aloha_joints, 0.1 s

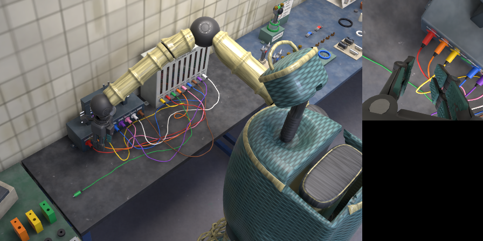R joints 112 -4 60 87 -67 -61 63, 684 270 926, 6 2 -100, 30 -95 0, 42. Torso joints 641. Base. Camera -266 881 2312, 44 -51 -74, -70 -71 7
[1.956, -0.073, 1.050, 1.525, -1.166, -1.058, 1.102, 0.38, 0.641, 0.000, 0.000, 0.000]

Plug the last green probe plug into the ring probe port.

[1.915, -0.124, 1.110, 1.481, -1.187, -1.098, 0.828, 0.38, 0.642, 0.000, 0.000, 0.000]
